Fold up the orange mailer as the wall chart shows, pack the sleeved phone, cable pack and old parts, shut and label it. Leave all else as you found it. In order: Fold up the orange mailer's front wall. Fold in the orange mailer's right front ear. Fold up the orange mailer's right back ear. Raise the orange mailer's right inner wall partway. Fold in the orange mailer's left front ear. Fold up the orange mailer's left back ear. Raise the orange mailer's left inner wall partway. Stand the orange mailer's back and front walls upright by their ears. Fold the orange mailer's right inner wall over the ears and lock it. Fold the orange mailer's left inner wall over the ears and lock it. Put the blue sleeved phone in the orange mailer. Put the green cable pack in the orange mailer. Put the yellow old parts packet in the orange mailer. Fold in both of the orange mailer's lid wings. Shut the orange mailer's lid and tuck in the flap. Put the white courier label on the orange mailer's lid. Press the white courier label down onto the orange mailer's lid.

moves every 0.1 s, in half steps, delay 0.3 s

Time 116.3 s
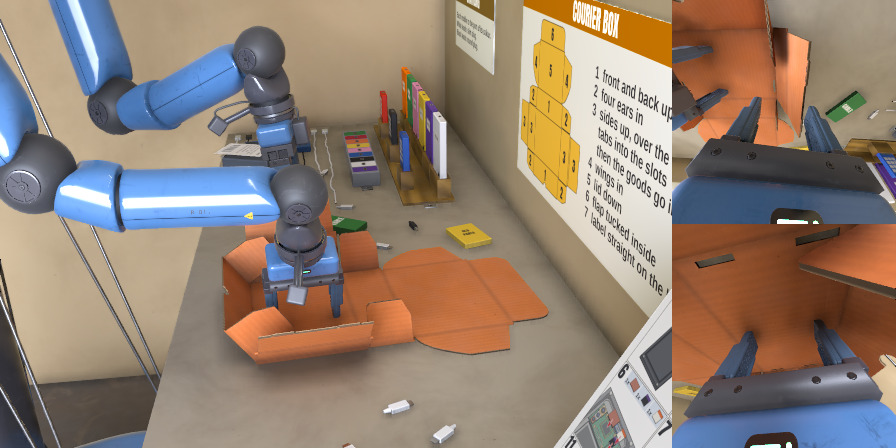C523 R478636483494594534401500484080e404568459 L477605521513599500512498599061e402571555

L560534498505596508508
L554538499505588508500
L544544500505574510500
L526556500501544512500
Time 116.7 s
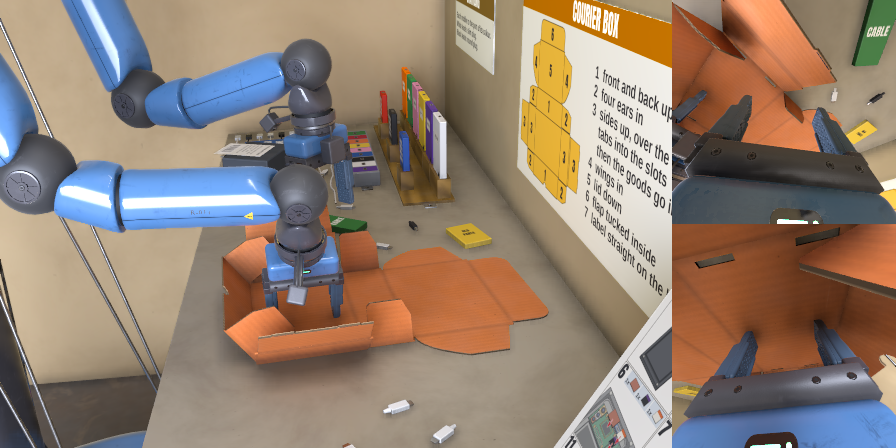C523 R478636483494594534401500484080e404568459 L489611520505600498577498564086e414568552

L508564499499516510500
L490548497499502506500
L480524496498500504500
L475500494
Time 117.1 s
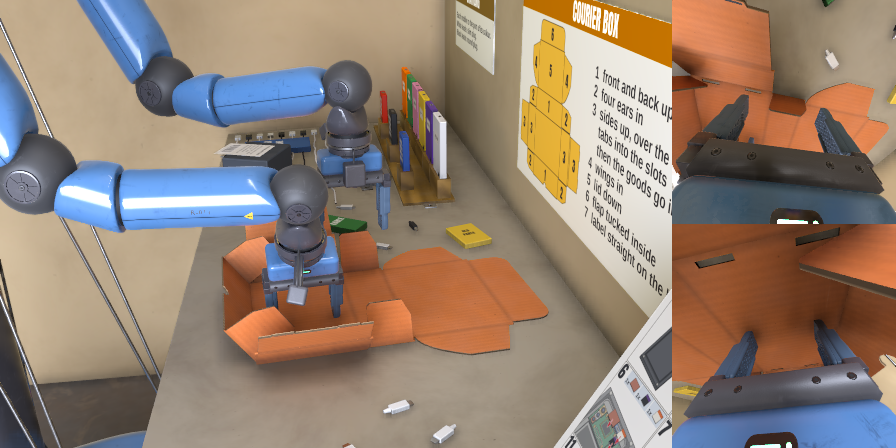C523 R478636483494594534401500484080e404568459 L497621520496600500598504517094e426563549

L471484495
L463474493501500506500
L453474492499500512500
L447480493497502516500
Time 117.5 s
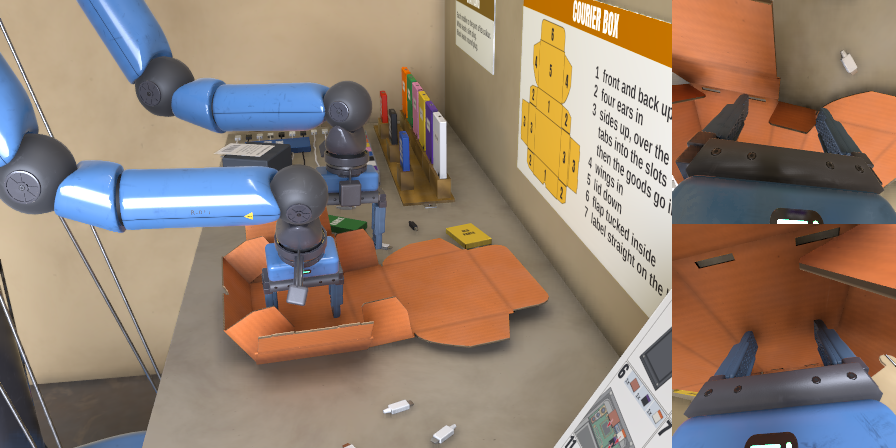C523 R478636483494594534401500484080e404568459 L494626520494600499599506515094e424563549

L443488493498502520500
L443498493498504522500
L443506495498508522500
L447516495499508516500
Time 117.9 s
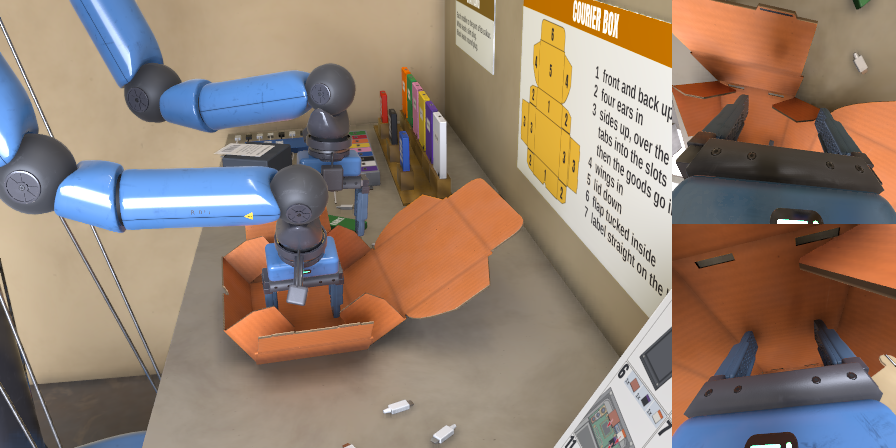C523 R478636483494594534401500484080e404568459 L486619518491600498598509515094e419566550

L457524492501506508493
L471530493502504496500
L487532493503502488472
L503532494503498484500
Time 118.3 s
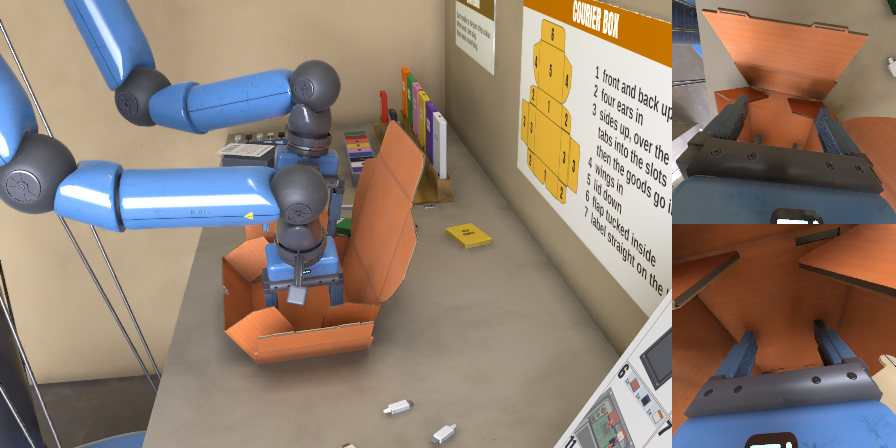C523 R478636483494594534401500484080e404568459 L475617517481598497598519511094e414568551

L512538497503494484460
L512540499504492480465
L510538499506492479500
L504530500505494487500
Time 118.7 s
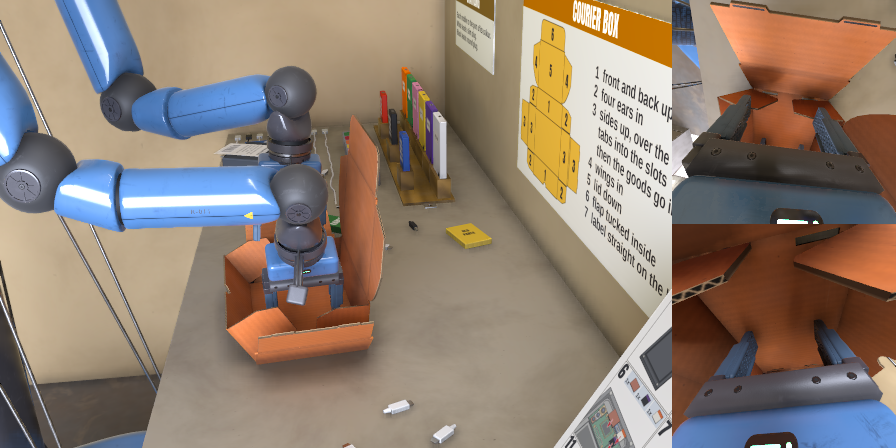C523 R478636483494594534401500484080e404567459 L472619515492600499599509511080e408570553

L500528502502498496500
hold
L498526504
R494526505
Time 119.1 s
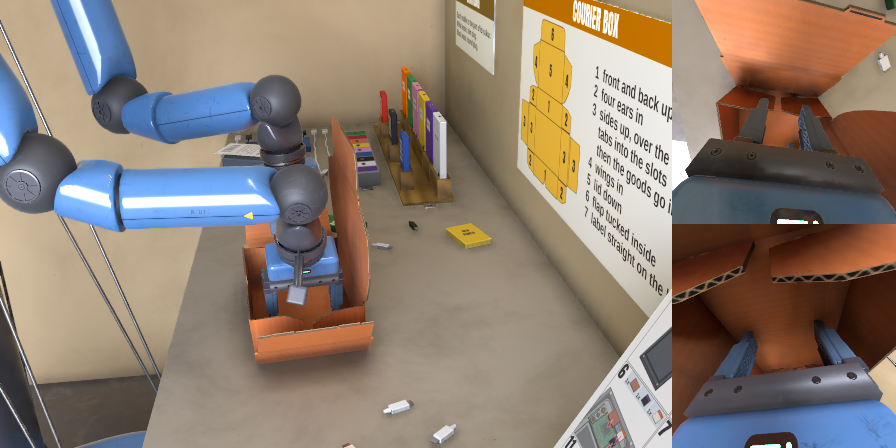C523 R478636483494594534401500484080e404568459 L475622515506600500599494515044e404571554

R496514504
R498496502502500502500
R500462498502502502500
R507428489500508500496
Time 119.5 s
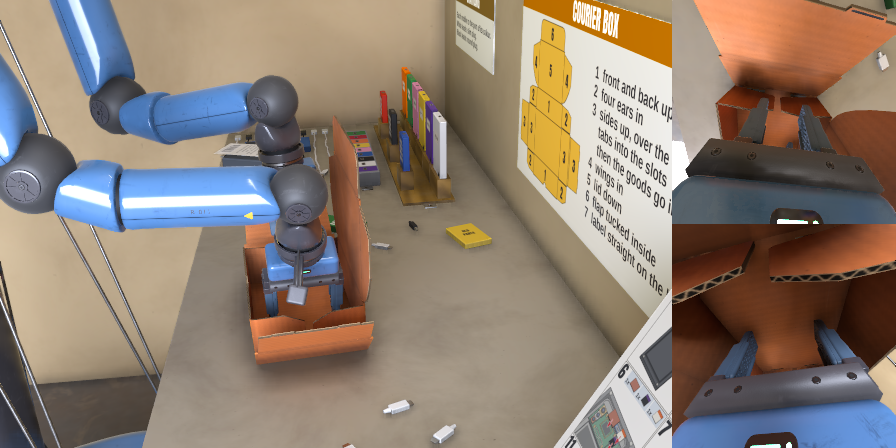C523 R478636483494594534401500484080e404568459 L475622515507600500599493515043e403571554

R507420465494526503500
R504426439491546507492
R505430421489562507500
R508434411487570507495
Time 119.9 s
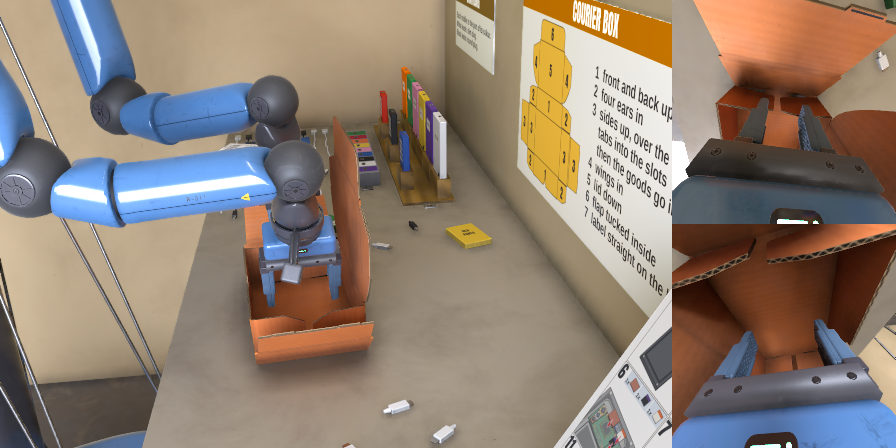C523 R478625482496594534401500489080e402568458 L475622514507600500599493515043e403571554

R509450405489572507500
R515468398491572507496
R518486390493570507500
R522496388494570505496
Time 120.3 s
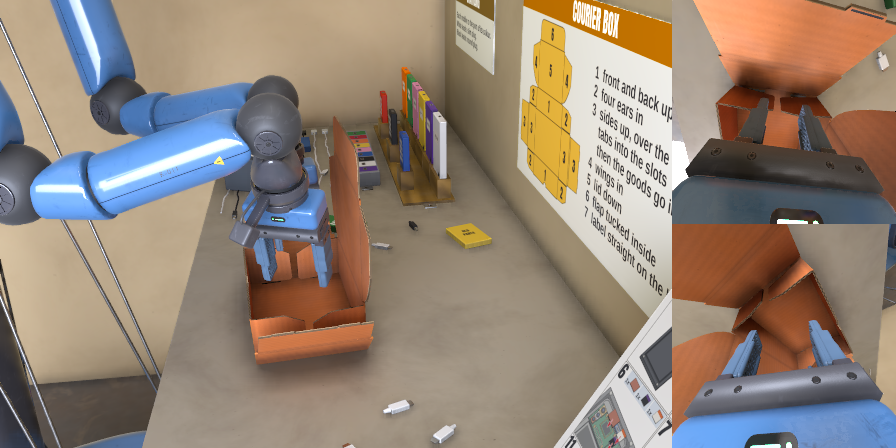C523 R479610464506597525406497535067e398569456 L475622514507600500599493515043e403571554

R524502387494570503500
R524504387494568503496
R522508392494566503500
R521518400494560503500
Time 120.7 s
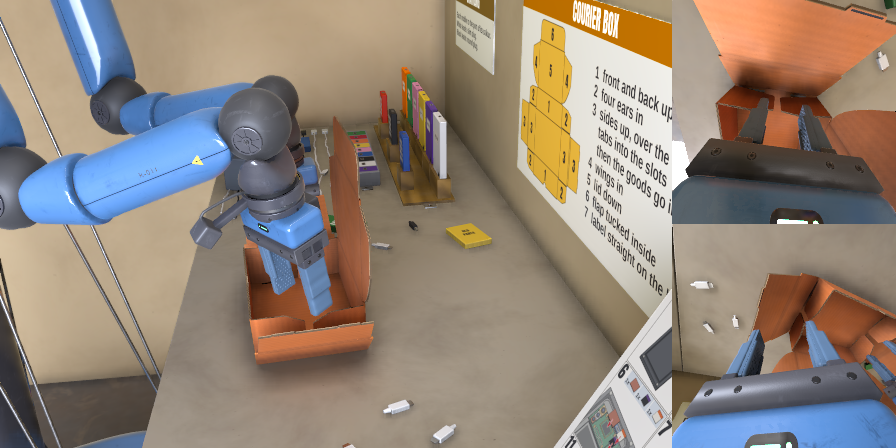C523 R482607440513598515438496578059e399569451 L475622514507600500599493515043e403571554

R515550428496540502500
R510580461498518500500
R502578500498506500500
R497554530
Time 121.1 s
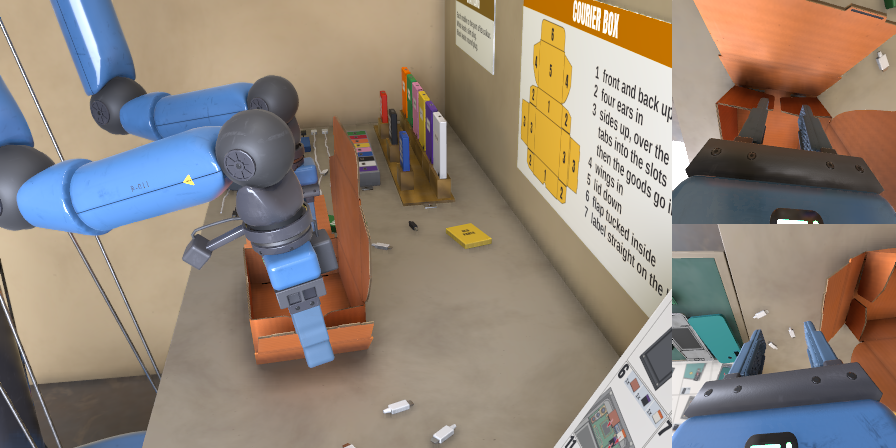C523 R486609418517598505480499598055e404567445 L475622514507600500599493515043e403571554

R495514555
R494480567500498498500
R494460569
R494454565502500498500
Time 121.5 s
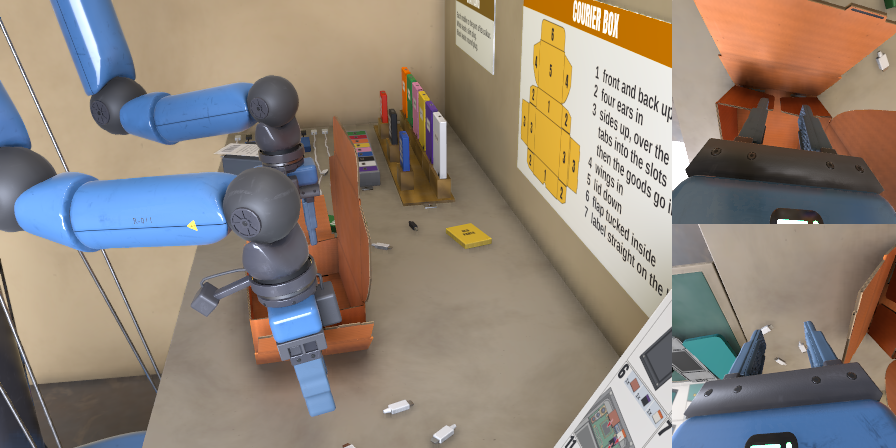C523 R486623419516599503485499599055e403567445 L475622514507600500599493515043e403571554

R496456565502500496500
R494464567
R494474567
R494484565
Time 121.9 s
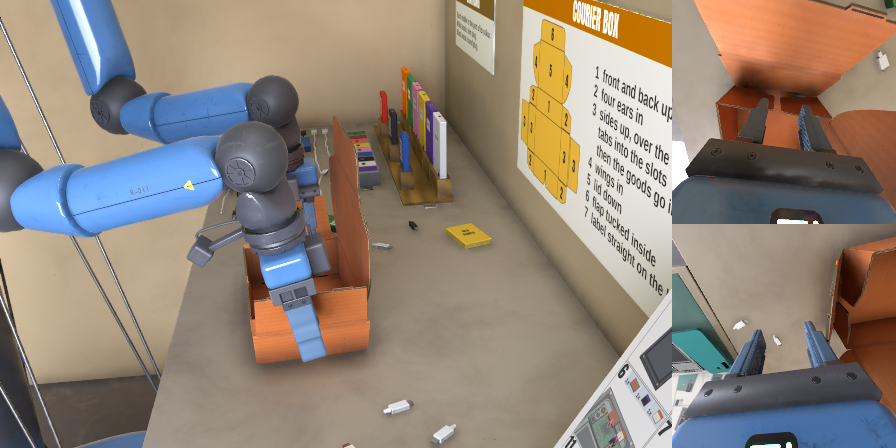C523 R484613434519598504485499599055e397569450 L475622514507600500599493515043e403571554

R495494557
R498500546
R500502526
hold
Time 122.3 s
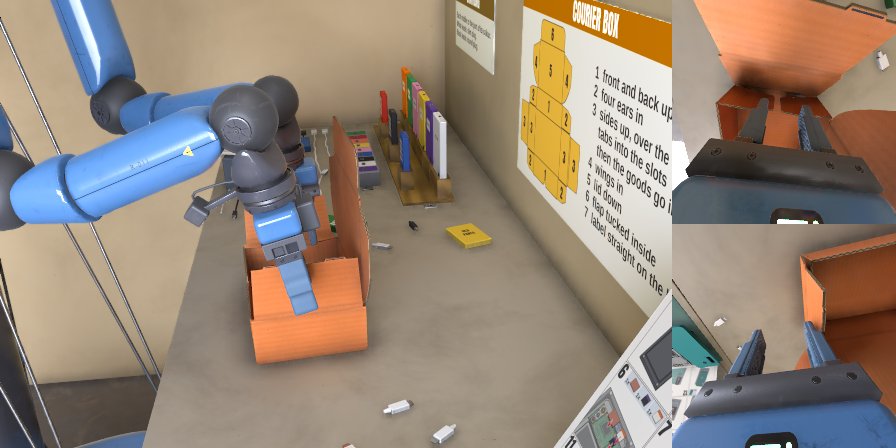C523 R482608448520598503484500599055e394571454 L475622514507600500599493515043e403571554

hold
hold
R506508520501500492508
R509514537503500484511
R512530543504500478500
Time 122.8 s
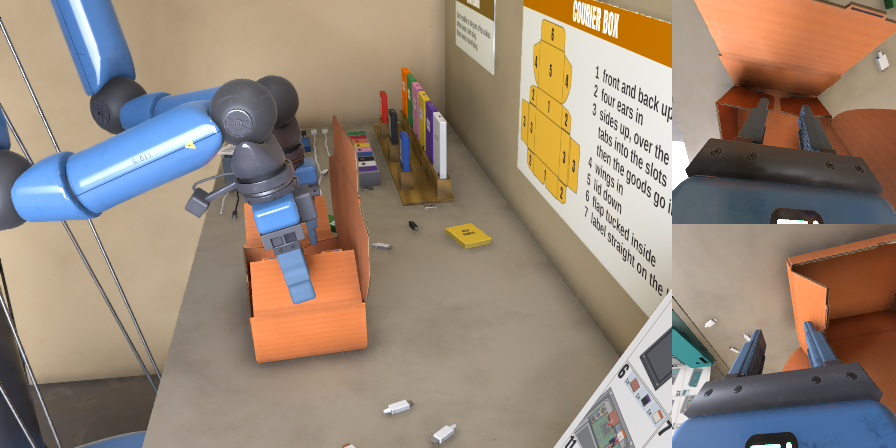C523 R481608452520598504484500599055e393571456 L475622514507600500599493515043e403571554

R514546539504500476509
R517554527505500471500
R519556514505500469500
R518558504501502472500
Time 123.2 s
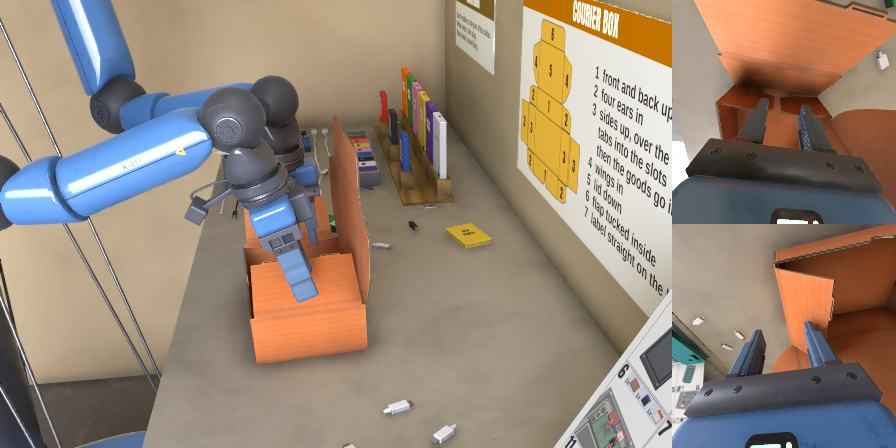C523 R482611458530595505484500599055e387572457 L475622514507600500599493515043e403571554

R516556499496504474486 L497526506502500504497
R514552495494502476500 L497528506504498502500
R511548493496502482485 L499528506504498500495
R509534489497502490500 L499528506504500498500
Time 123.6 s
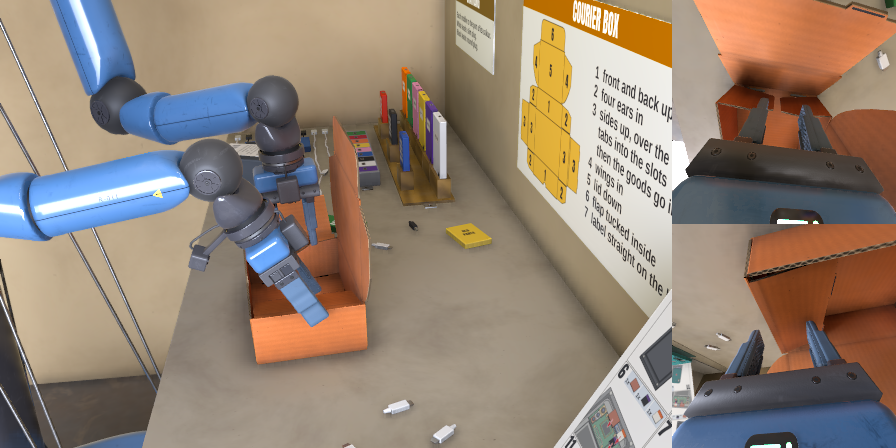C523 R485622462549587507484500599064e376573457 L475622514507600500599493515043e403571554

R507516485498500498473 L496528504504500498500
R505506487
L499528506
R505510487490504501500 L498528504
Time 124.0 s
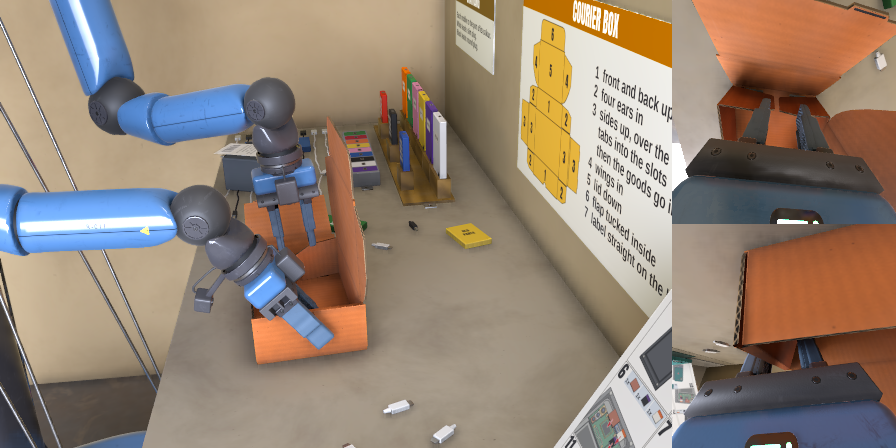C523 R486631461561579505486505599036e372573457 L475622514510600501598490515038e401571555

R505510489486506499500
R505516491489504491500
R503524492494502482500
R501532492498502480500
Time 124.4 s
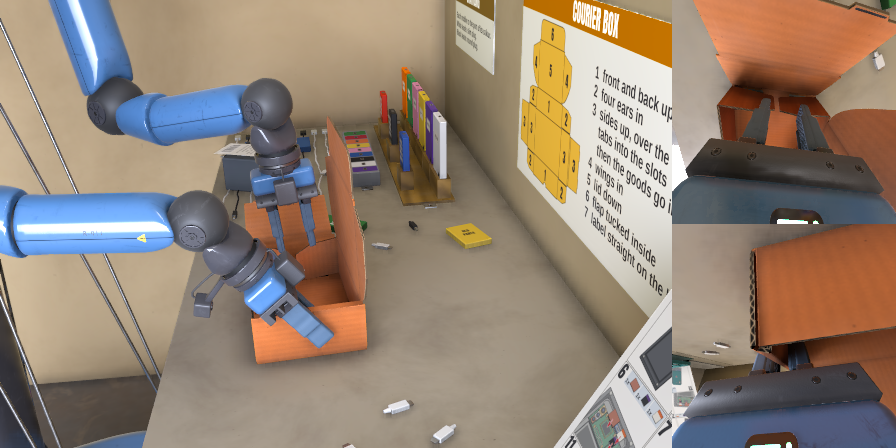C523 R487631460561579508485502599015e372573457 L475622514511599501598489515038e401571555

R497538490501504484500
R495540488499504490494
hold
R495538490
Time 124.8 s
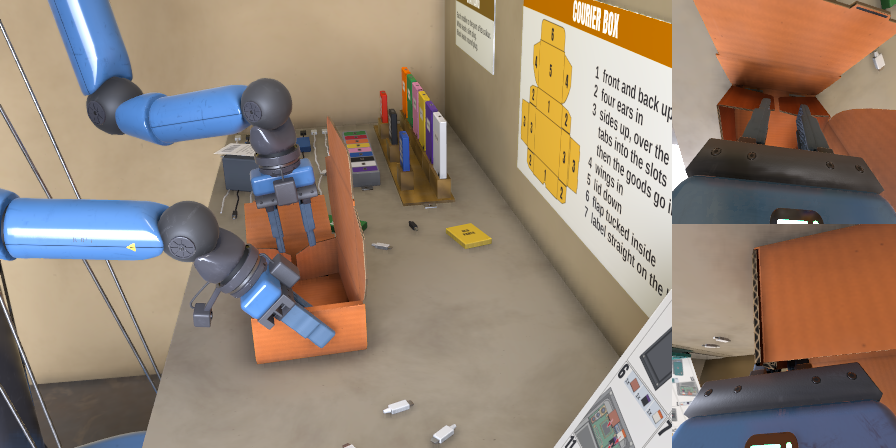C523 R487630460569572508484504599014e369573457 L475622514511599501598489515038e401571555

hold
hold
hold
L496510502502498504506
L492490503503494506513
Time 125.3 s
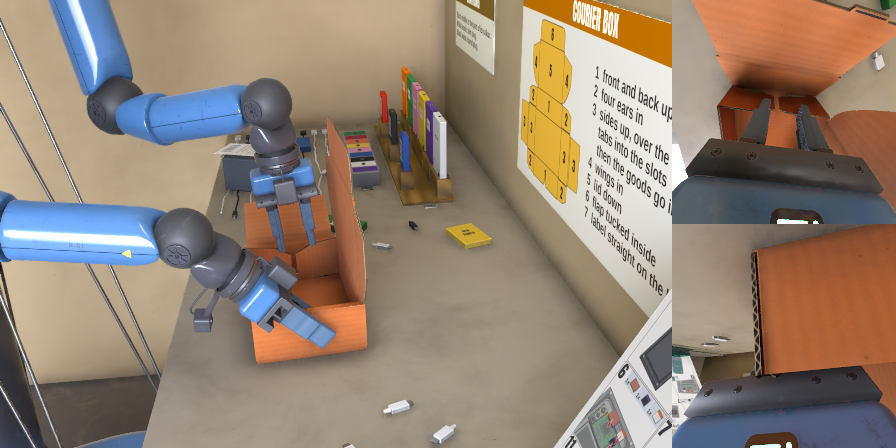C523 R488631460571570509484503599014e369573457 L475622515511599500598489515038e401571555

L489462507501478506500
L485440515496460500516
L485438530493436495500
L484448546493414493500
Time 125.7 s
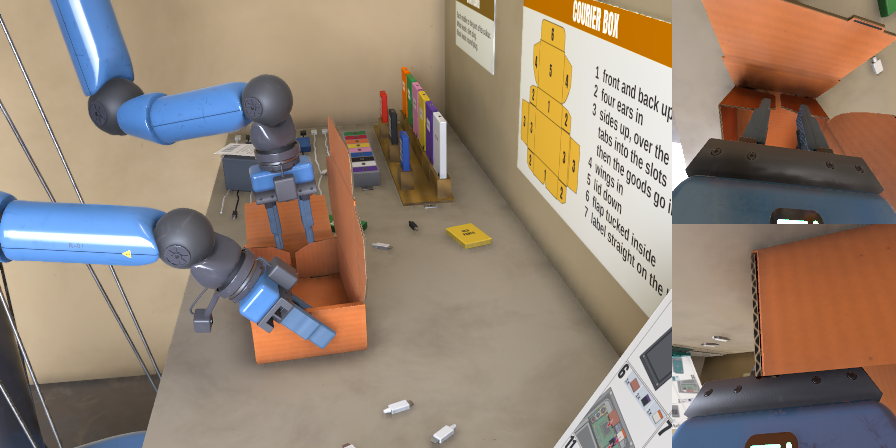C523 R488631460571570508486503599014e368573457 L474620516509600501598491519038e401571555

L485468572491402493500
L487484594489400493500
L486496606489402495500
L486504608487404495500
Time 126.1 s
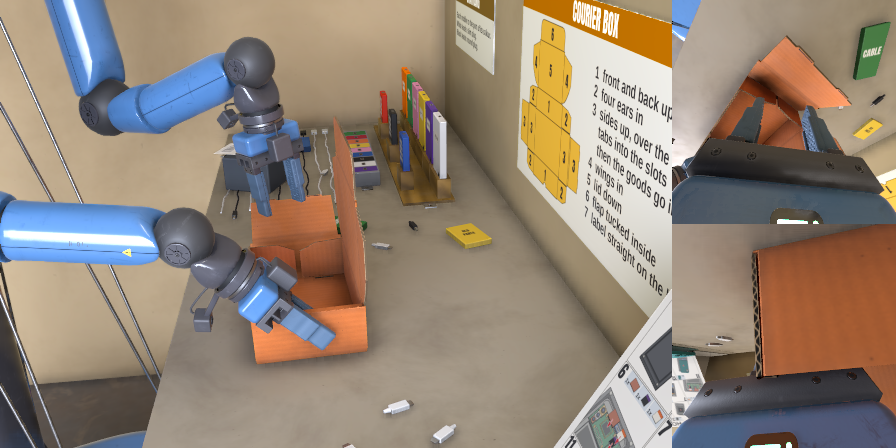C523 R488631459571570506487504599014e368573457 L470607524513599501573490567054e396572558

L489518599489414495500
L492538583492432497500
L497570553496460498500
L502592520
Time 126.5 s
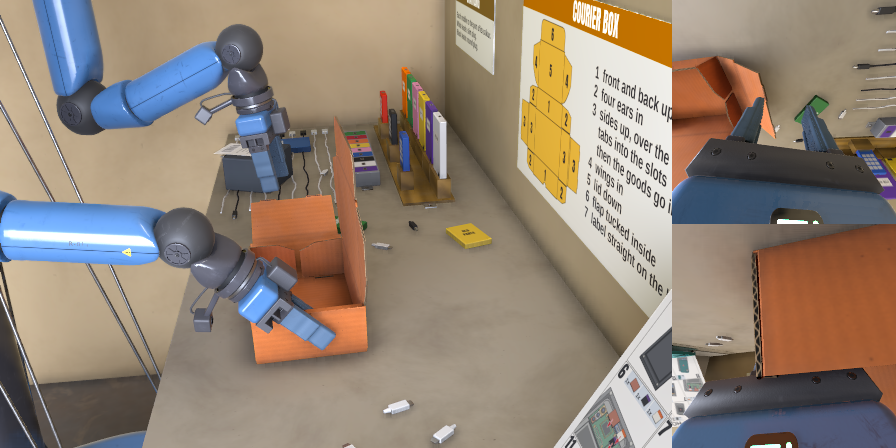C523 R488631459571570506487504599014e368573457 L465607548516599501509497600054e384573564

L508562473
L512516437
L515478426
L515458428500500498500
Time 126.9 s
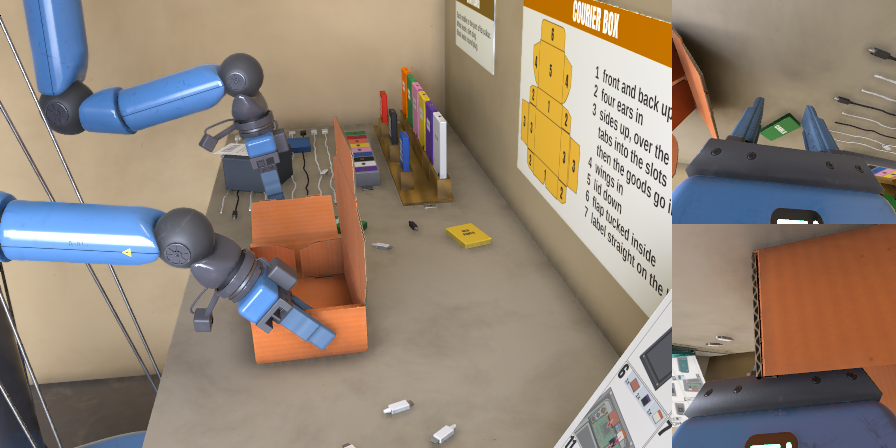C523 R488631459571570506487504599014e368573457 L464622558517599502484500599054e376573565

L515450428502500496500
L513454428
L515464426
L515474426500500500500
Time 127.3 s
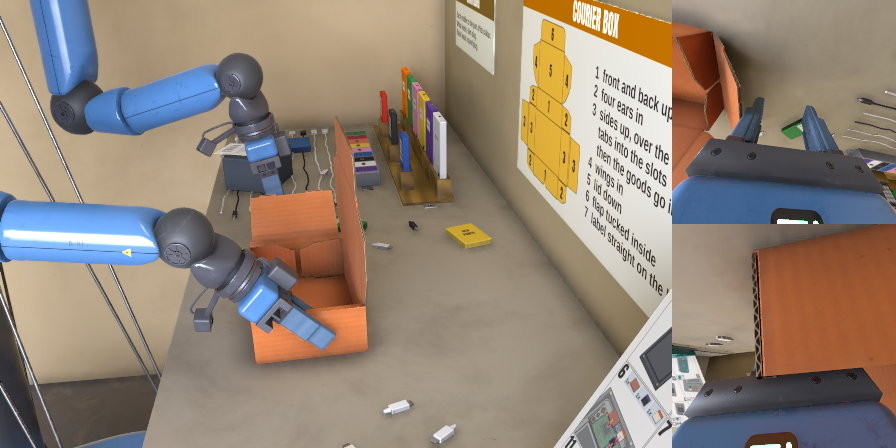C523 R488631459571570506487504599014e368573457 L467616543519598503484500599054e381573565

L515486426
L516496430500500498509
L521508440501500492500
L525520449503502484512
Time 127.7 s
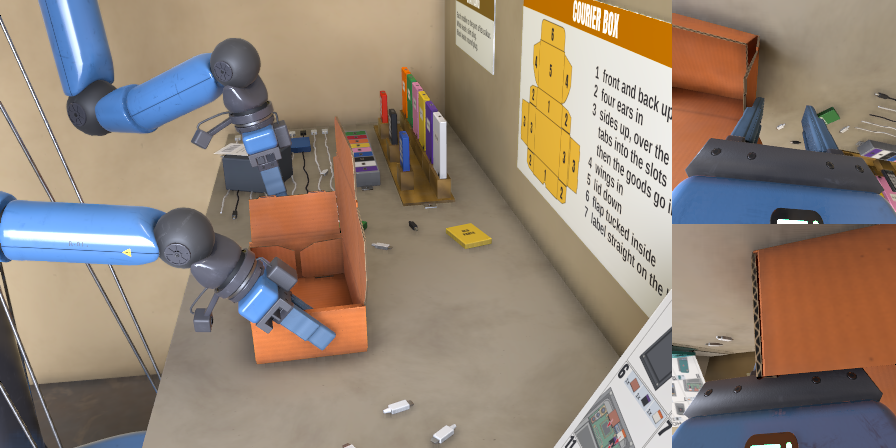C523 R488631459571570506487504599014e368573457 L469608528520598504484500599054e389573562

L526536457502502478500
L525546466502500476500
L522554480504498474500
L519556492505498471487
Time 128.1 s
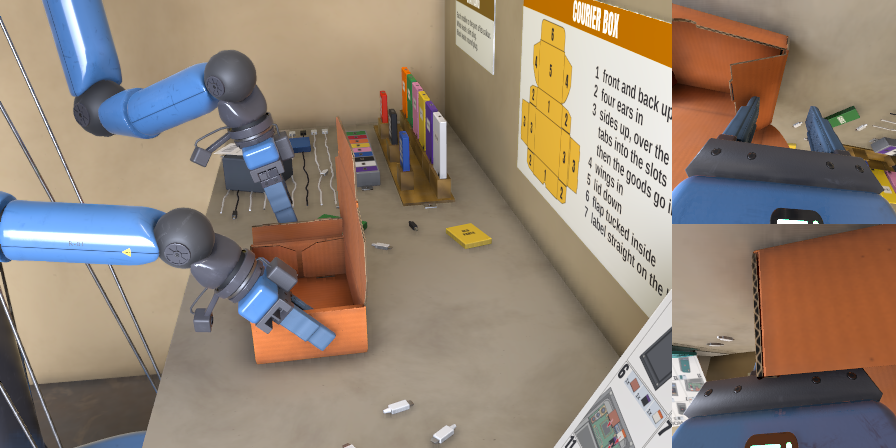C523 R488631459571570506488504599014e368573457 L473610516528596505485499599066e394573558

L516554501510500473500
L514554503512498477475
L512552503510498481500
L509548507509500487472
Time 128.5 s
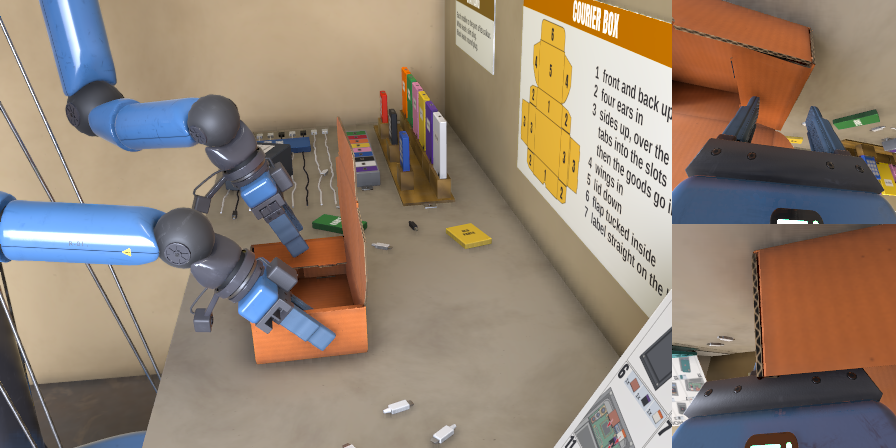C523 R488631459571570506488504599014e368573457 L476621513547588508484499599066e390573560

L505532512505500493500
L503518516504498500472
L501516516
L502516518
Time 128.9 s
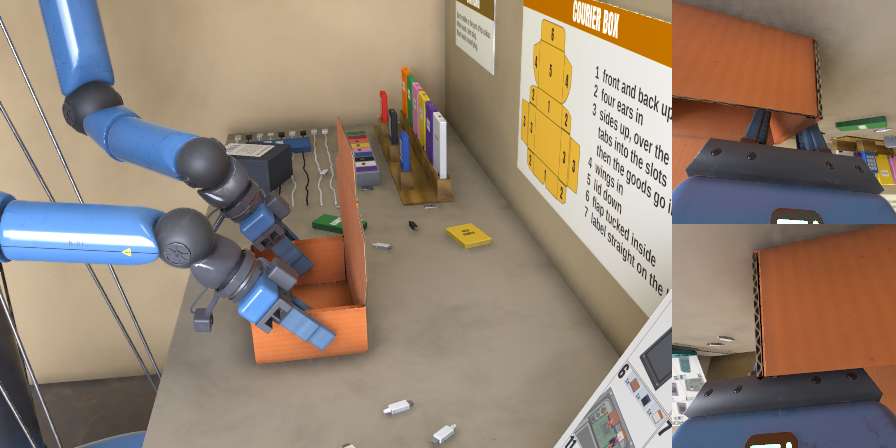C523 R488631459571570506488504599014e368573457 L478630513559580513484496599036e388573561

L501516516513494507500
L503516512514492505500
L503524512512492497500
L501530512507494487500
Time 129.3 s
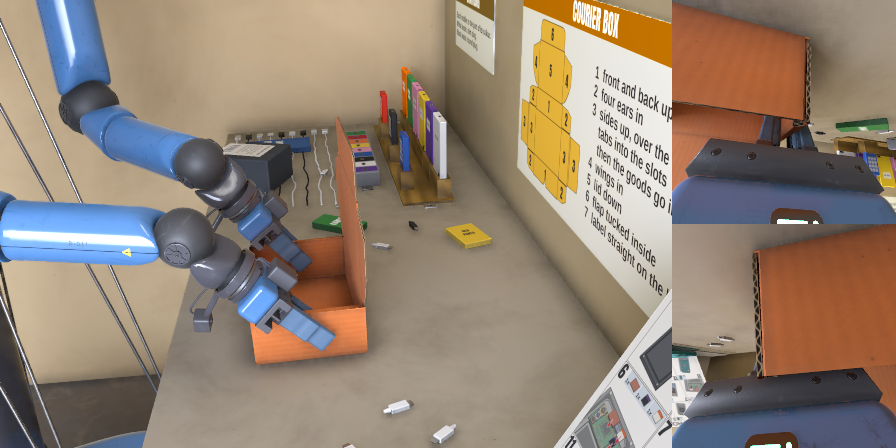C523 R488631459571570506488504599014e369573457 L478630515560579511485498599014e386573563

L499538512504494482500
L497544514506492481500
L495544514507492489500
hold
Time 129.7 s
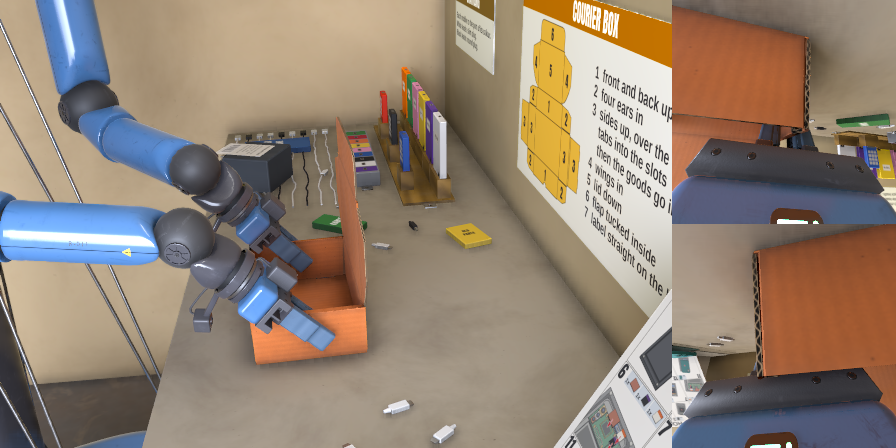C523 R488631459571570506488504599014e369573457 L478630515566574512486497599015e386573563

hold
L494540517
R496534500498498496513 L496538516508490501512
R498524500498502504500 L505528512507494507500
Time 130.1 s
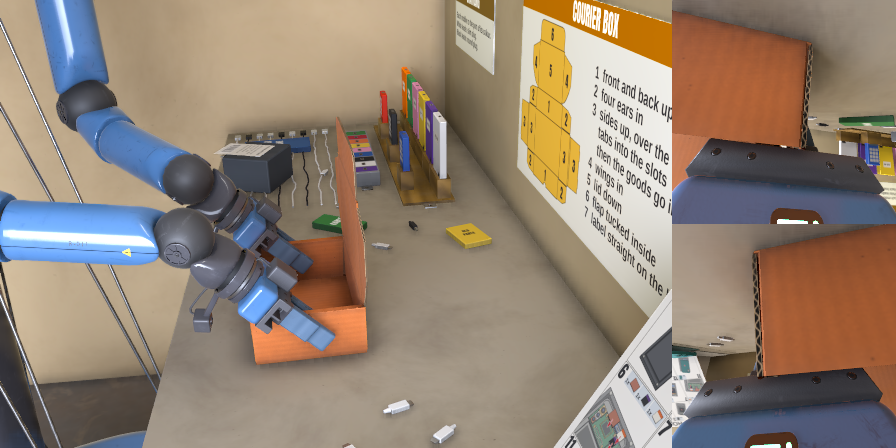C523 R488631459571570506488504599014e369573457 L479631514571570510487498599014e385573565

R498512500497506512500 L517516506507498513500
R500506500495506513500 L520508504505496514500
R504498502495504509500 L518502502503494514500
R504490502497502508500 L508492501503496514500
